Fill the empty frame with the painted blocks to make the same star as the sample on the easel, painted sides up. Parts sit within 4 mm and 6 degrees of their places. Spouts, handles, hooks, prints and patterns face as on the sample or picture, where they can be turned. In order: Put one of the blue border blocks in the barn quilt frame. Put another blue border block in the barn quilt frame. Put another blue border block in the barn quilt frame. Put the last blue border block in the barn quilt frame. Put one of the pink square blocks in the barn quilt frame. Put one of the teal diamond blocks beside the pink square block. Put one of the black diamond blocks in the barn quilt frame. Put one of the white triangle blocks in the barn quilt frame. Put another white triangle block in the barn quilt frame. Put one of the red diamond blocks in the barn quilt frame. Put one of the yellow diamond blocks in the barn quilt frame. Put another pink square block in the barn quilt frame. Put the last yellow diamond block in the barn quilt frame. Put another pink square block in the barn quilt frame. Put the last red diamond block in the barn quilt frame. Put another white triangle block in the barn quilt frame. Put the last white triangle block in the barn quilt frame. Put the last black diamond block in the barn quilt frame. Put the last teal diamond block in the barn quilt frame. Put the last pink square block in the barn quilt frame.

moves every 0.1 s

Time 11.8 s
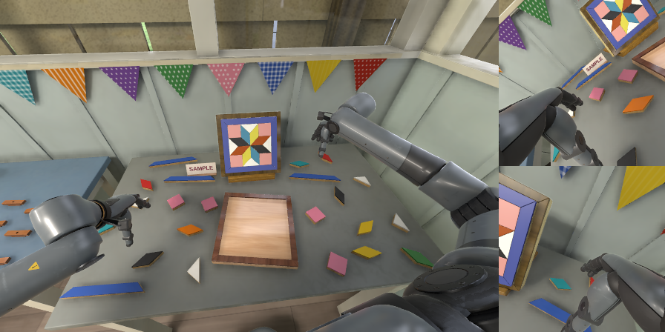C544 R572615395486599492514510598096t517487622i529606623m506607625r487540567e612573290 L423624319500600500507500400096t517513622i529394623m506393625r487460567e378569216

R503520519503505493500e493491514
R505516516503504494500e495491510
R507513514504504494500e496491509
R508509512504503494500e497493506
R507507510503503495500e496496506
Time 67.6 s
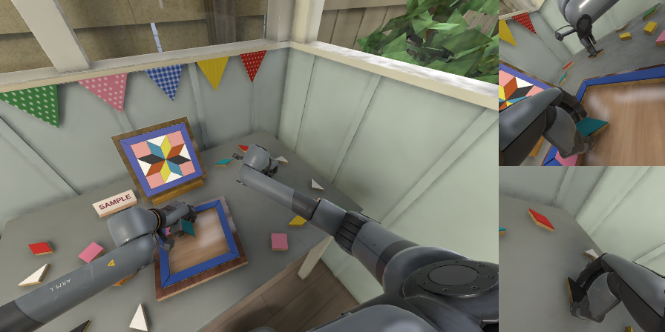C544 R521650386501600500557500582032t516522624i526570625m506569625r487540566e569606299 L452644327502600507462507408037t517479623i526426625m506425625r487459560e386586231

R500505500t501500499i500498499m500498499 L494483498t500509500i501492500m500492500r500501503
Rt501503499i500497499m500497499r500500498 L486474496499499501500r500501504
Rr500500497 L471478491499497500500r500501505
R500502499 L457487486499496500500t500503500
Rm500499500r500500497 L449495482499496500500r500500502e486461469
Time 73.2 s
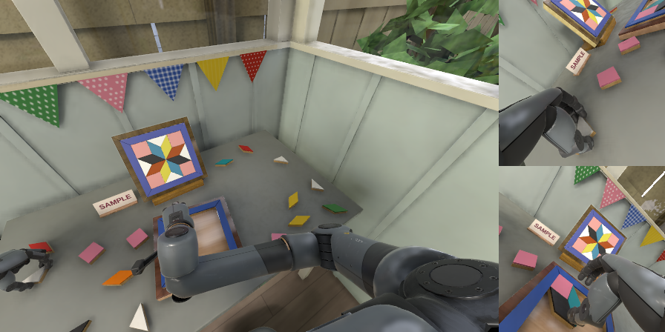C544 R452632320490596525461473588054t516512623i527581625m506582625r487540565e554611295 L352650292501600501489501401035t517479624i526427625m506427624r487460562e378547206

R545486522497504499500r500500502e538496503 L501491501
R550497524497504499500e543495499 L504479503500499500500t501495499
R551502524497504498500e545493496 L511467508500496500500
R550502523497504499500e543491494 L519463512501494500500
R541502519498504499500e535491494 L522475514502493500500
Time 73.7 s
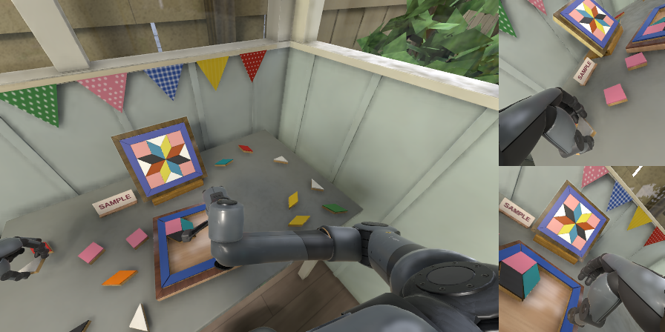C544 R476630331493598520466479592054t516511623i527582625m506582625r487540567e577607294 L356638295501600501494501400035t517479624i526428625m506428625r487459561e379539203

R531501515498503499500e526491495 L522489515502492500500
R525501513499503499500e521492495 L522497515502492500500
R525502512499503499500e521492495 L523499515502492500500
R528502513498503499500 L527500514502492499500
R530501514498502499500 L529499515503492500500e498515496
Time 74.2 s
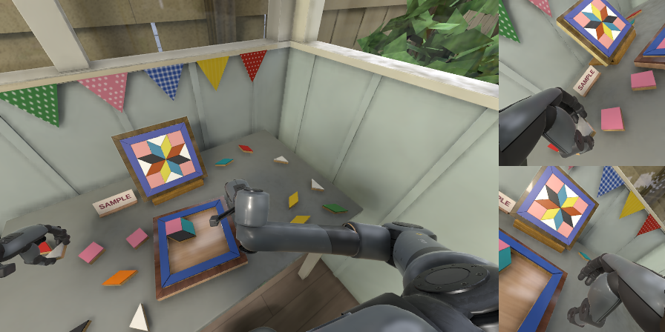C544 R492631338496598517471482594054t516511623i527582625m506582625r487540567e590602291 L369635303501600504509504400035t517479624i526428625m506428625r487459561e380539202

R531501515498502499500 L529499515503491500500e497519497
R535501517498503500500 L535501515503488500500
R544502521497504500500 L543500518504486500500
R549503524497504499500 L549501517504485501500
R551502525497505499500e530474489 L553500515504484501500
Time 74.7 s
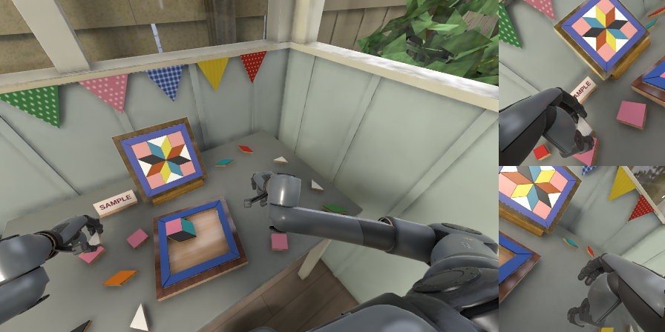C544 R516633350498599512477488597054t516511623i527582625m506582625r487540567e605593285 L393636312498599511534511406035t517479624i526428625m506428625r487459561e378555202

R551502525497505499500e527472490 L554500511504484501500
R551502525497504499500 L554500508504484501500
R550501524497504499500 L553500504503485502500
R551502524497505499500 L554501501503485502500e518553530
R551502524497505500500 L554501498503485502500e524551534
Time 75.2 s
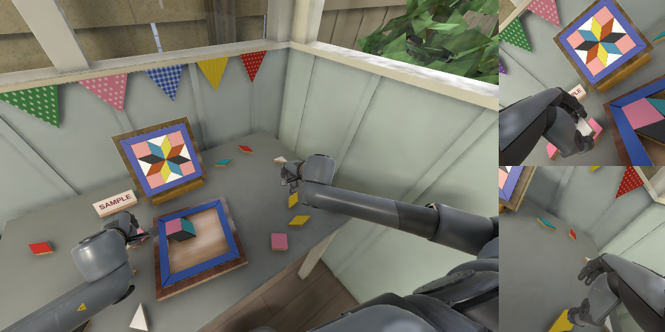C544 R544634363500600506485494599054t516511623i527582625m506582625r487540567e617578279 L422635315492598517559518421035t517479624i526428625m506428625r487459561e384584213

R551502525497504500500 L555501495502485502500e530549535
R550503525497504499500 L551501493502486502500e533543533
R550504524497505499500 L545502493502488502500e533535530
R543512520497504500500 L533504494501491502500
R533522516498503500500 L521504496500495501500
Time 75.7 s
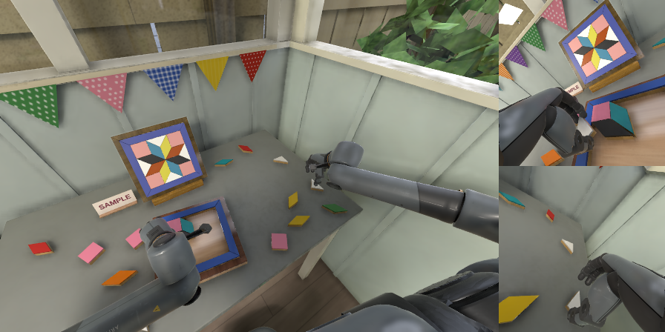C544 R569638375500600499493501600054t516511623i527582625m506582625r487540567e621568278 L444636312485597518574523437035t517479624i526428625m506428625r487459561e400605229

R519526510 L510504498500498501500
R508521504 L503503499500499500500
R502513500
hold
hold
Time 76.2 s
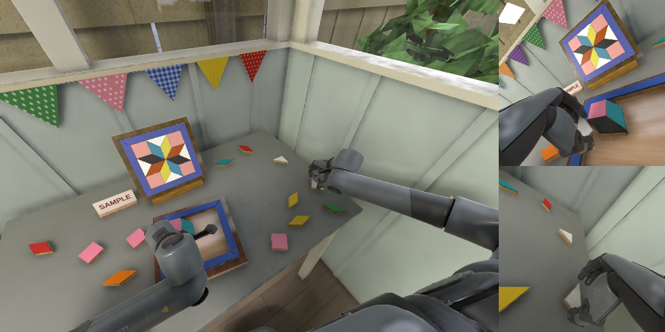C544 R573646377500600499493501600054t516511623i527582625m506582625r487540567e619574278 L446637312485597518575523438035t517479624i526428625m506428625r487459561e402607231

hold
L500504500499500500500
L500508499498499500500
L500512499
R500500500 L499514500
L497510502
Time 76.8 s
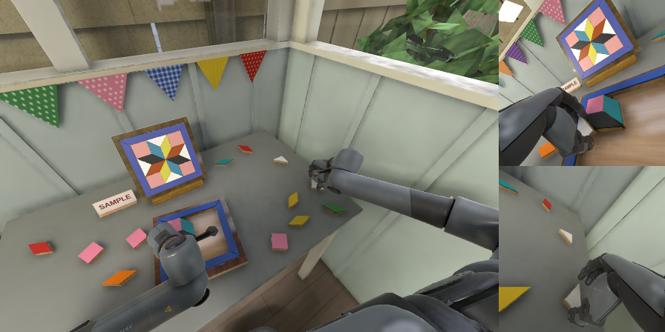C544 R573646377500600499493501600054t516511623i527582625m506582625r487540567e619574278 L446641312485598516576522438035t517479624i526428625m506428625r487459561e403608230

L496505504
hold
hold
hold
R499508500t500503500i500497500m500497500 L499500501t500496499
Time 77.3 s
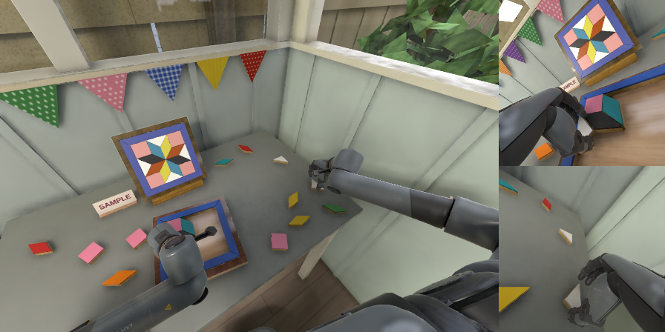C544 R573646377500600499493501600054t516511623i527582625m506582625r487540567e619574278 L445643313485598516576522438035t517479624i526428625m506428625r487459561e403608230

R499516501500499500500t500509500i499492500m500491500 Lt500499500i500499500m500500499r500500501
R499516501t500512500i499488500m500488500 L499501503t500505500i501494500m500495500r500501504
R500510500t500507500i499493500m500492499 L499501503t500508500i501491500m500491500r500501505
R500504500t501503500i500498500m500498499r500500499 L499499502t500509500i501491500m500491500r500501505
Rt501503500r500500497 L499495500t500506500i500495500
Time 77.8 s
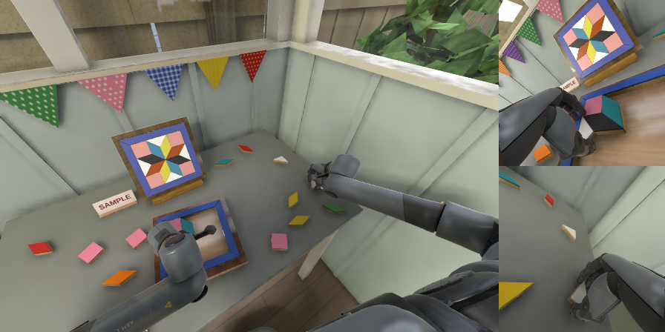C544 R572652377500600499493501600036t517520624i526572625m506572625r487540566e618578278 L444643314485598516576522438049t517486624i527420625m506420625r487460566e403608230

Rt501505499i500499499m500498499 L495483500500502500500t500502500m500498500e491492501
Rr500500497 L488473500499505499500e482485497
Ri500498500m500497500r500500497 L473477500498511499500e471474482
R500498500 L460487499498516498500e463463467
R499490499r500501498 L454495499498518498500e462454460
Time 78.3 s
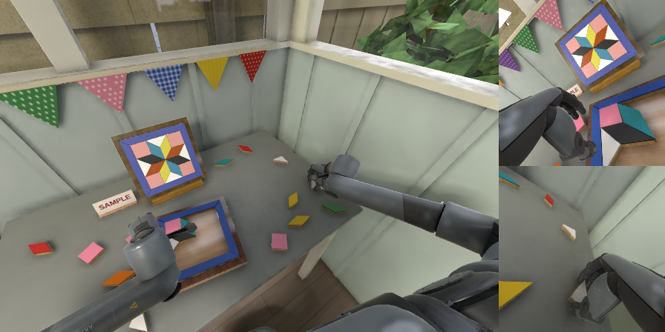C544 R572652377500600499493501600035t517521623i526572624m506572624r487541562e618578278 L436634314488598516568520429053t517488624i527418625m506418625r487460567e391597223

R496479498500499500500 L454499498498518499500e468449461
R486467495501495500500 L454500498498518499500
R476463490501491500500e506474502 L455501499498518498500
R464471486502487500500e503480504 L455501499498518498500
R454484483502485501500e500495503 L454500499498519499500
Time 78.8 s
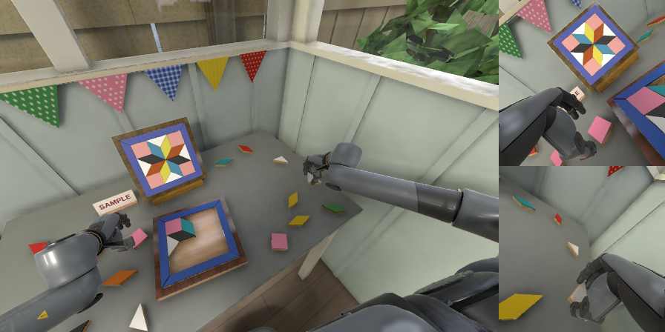C544 R563637374500600501480499598035t517521623i526572625m506572625r487542561e621568279 L410634313496599514537514408053t517488624i527418625m506418625r487460567e379569206

R449494481502483501500 L454501500498519499500
R450498481503482501500 L456500500498518499500
R450500481502482502500 L456501500497518500500
R451500481502483502500 L457500500498518500500
R460500485502486502500 L464499500499515500500
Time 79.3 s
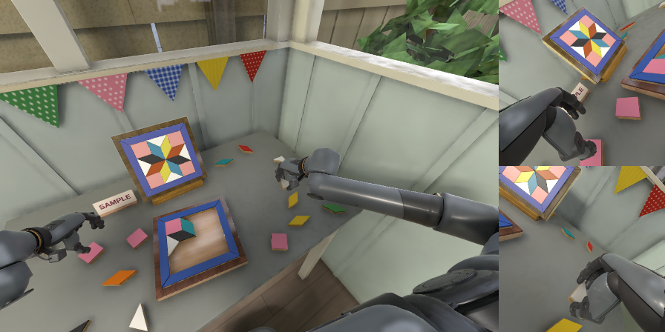C544 R535635363497600505450494587035t517521623i526572625m506572625r487542561e617574282 L386635313501600510504510401053t517488624i527418625m506418625r487460567e378549204

R469501488501489502500 L471500499499511500500
R473500490501491501500 L475500499498509500500
R473500490501491501500 L476500499498509501500
R471500489501490502500 L476501499498511501500
R469500488501489502500 L475502499498512500500
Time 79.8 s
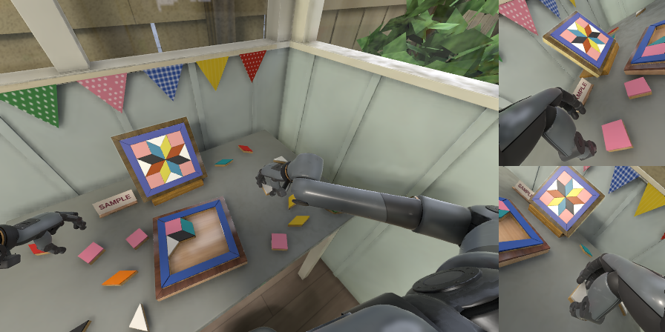C544 R521635358494600507436491577035t517521623i526572625m506572625r487542561e613580286 L372635313501600508487508401053t517488624i527418625m506418625r487460567e377544209

R467500487501488502500 L473501500498513500500
R461500485501486502500 L467501499497515500500
R454500483501484502500 L460501499497517501500
R450500482502483503500 L457501499498519501500
R449500481501483503500 L456503499498519501500
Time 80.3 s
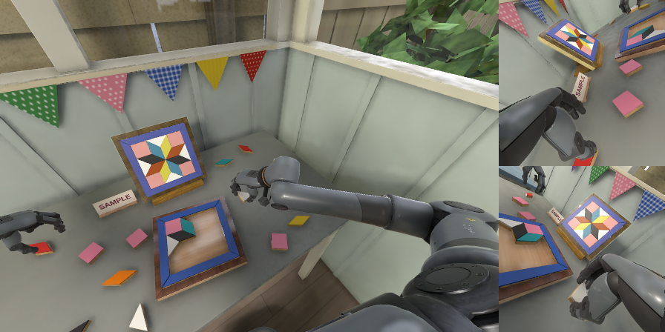C544 R496635349488599507417486554035t517521623i526572625m506572625r487542561e603586294 L352635312501600503456503410053t517488624i527418625m506418625r487460567e376555218

R450500481501483503500 L461511499498516501500
R450500481501482503500e470505523 L469518499498513502500
R450500482501482503500 L482520498499508502500
R451500482500483503500 L492517498499503501500
R455502482500484503500 L496510498
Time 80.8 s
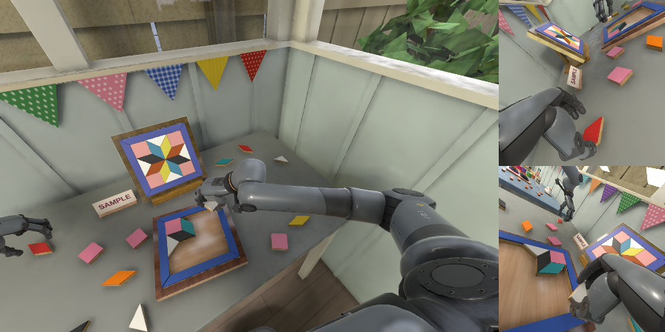C544 R469635338481598503405481525035t517521623i526572625m506572625r487542561e586589305 L338643312501600501439501421053t517488624i527418625m506418625r487460567e380567236

R461504485500486503500
R473506490500491502500
R485507495500495502500
R495505498500498501500
hold
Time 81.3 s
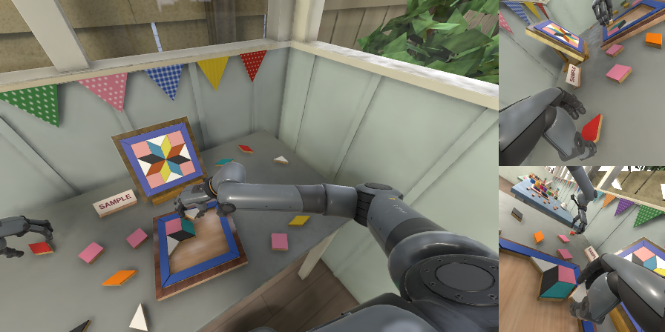C544 R456638333478598500403478509035t517521623i526572625m506572625r487542561e576591309 L338644312500600501439501420053t517488624i527418625m506418625r487460567e381568237

R501500500
hold
hold
R500500500
R500501500
R500504500500501500500
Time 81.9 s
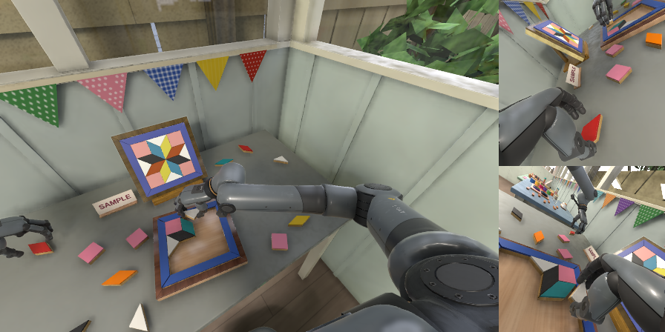C544 R456639334478598500403478510035t517521623i526572625m506572625r487542561e576591309 L338644312500600500439500420053t517488624i527418625m506418625r487460567e381568237

R500507500501502500500
R500511500
R499514500
R496511500
R493505500
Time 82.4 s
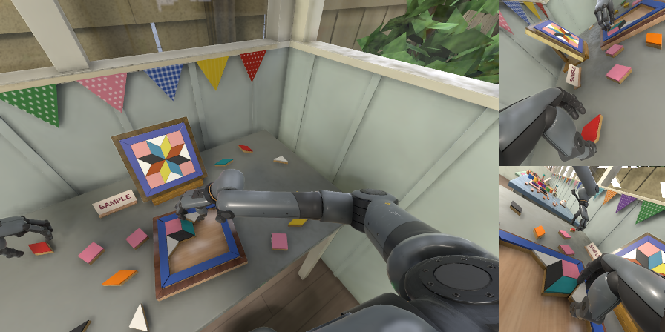C544 R454644334478598501403478511035t517521623i526572625m506572625r487541561e575594308 L338644312500600500439500420053t517488624i527418625m506418625r487460567e380568237

R495501500500500499500
R498500500
hold
hold
R499500500 L501509499t500497500i500503500m500503500
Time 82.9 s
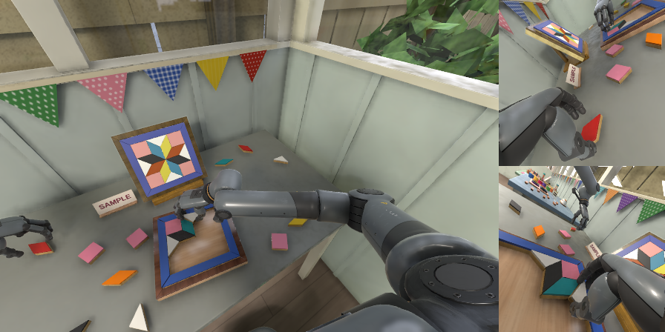C544 R453644334479598501403479511035t517521623i526572625m506572625r487541561e573594308 L338644312500600501440501420053t517488624i527418625m506418625r487460567e380568237

R498500499t500501500i500501500m500500499r500500501 L501517499t500491500i499508500m500508500
R497500499t500495500i501506500m500505500r500499504 L501517500t500488500i499512500m500512500
R498500499t500492500i501509500m500509500r500499505 L500510500t500489500i499512500m500512500
R499499500t499491500i501508500m500509500r500499505 L500504500t500498500i500502500m500501500r500500499
R500495499m500505500 Lt500497499i500501499m500500499r500500497
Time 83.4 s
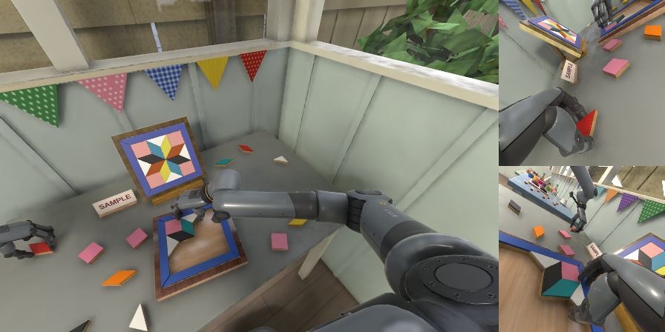C544 R452644333479598501403479511049t517514623i527580625m506580625r487540566e572594308 L338650312500600501440501420033t517478624i526429625m506429625r487460567e382571240

R501483500t500497500 Lt500494499i500503499m500502499
R503471503500502500500 L500500500r500500497
R514467511500506499500 Lt500496500r500500497
R525471519500511498500
R533484526499515498500 Lt501495499r500499498
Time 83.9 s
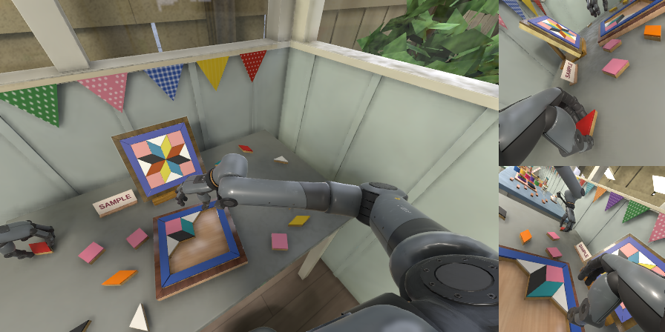C544 R460630339481598503405480523054t517511623i527582625m506582624r487540567e578590309 L338650312500600501440501420032t517478624i526429625m506429624r487460562e382571240

R537496529499517498500 L500498500
R539502528499517497500 L501491501
R538502526499517497500 L503481502
R539502522499518497500 L512470504501497500500
R539502517499518498500 L524465507502493499500
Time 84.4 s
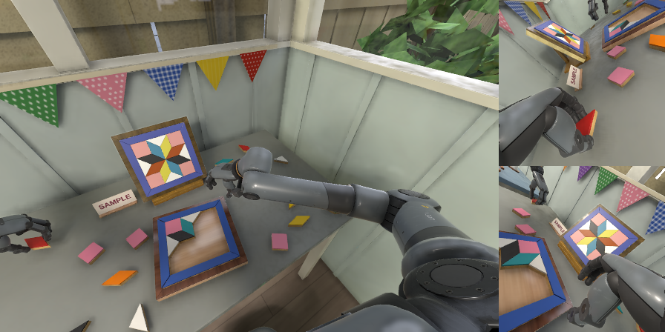C544 R479631352486599506415485550054t517511623i527582625m506582624r487540567e590589303 L340643313500600501441501419032t517478623i526429625m506429624r487459561e380567233

R540503513499518498500e521498486 L538473510503491498500e490471463
R539503511499517498500 L547486513503489498500
R538503508499517497500 L551496514503488498500
R538503505498518497500 L551500514504488498500
R539502500498518498500 L551501511504488498500
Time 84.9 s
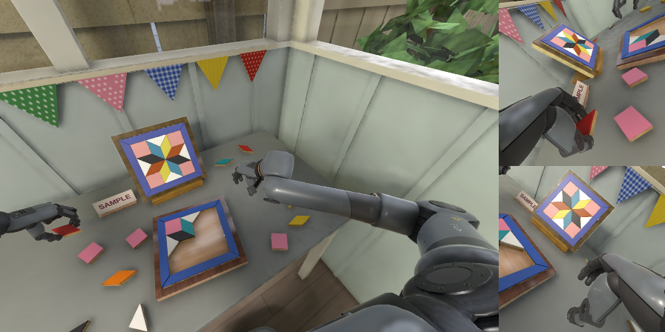C544 R502632358493600507438490578054t517511623i527582625m506582624r487540567e600588295 L366635320502600507461507408032t517478623i526429625m506429624r487459561e376554218

R538502496499517498500 L550501508504488499500
R533502494499514498500 L544500506503490499500
R527502494498512499500 L537499504503491498500
R523502495498511499500 L532500503503492499500
R523502493499511499500 L535501502503492499500
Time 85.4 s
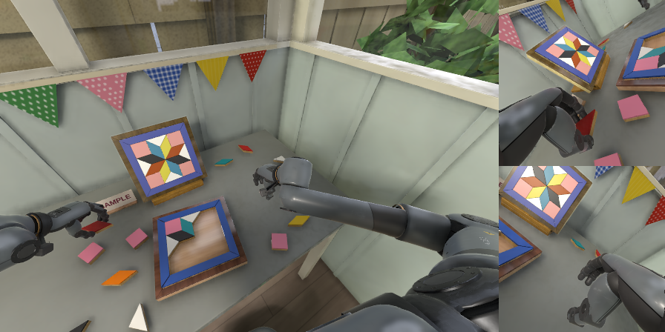C544 R518633355497600506459494591054t517511623i527582625m506582624r487540567e609587286 L388635322502599512477513403032t517478623i526429625m506429624r487459561e376550214

R526502490499511499500 L537501501503492499500
R527502488498512499500 L538500500503491499500e503536484
R532503483498514498500 L542500498503490500500e505543483
R537503477498516499500 L546501496504488500500
R539504473497517499500e521481472 L551501495505487500500
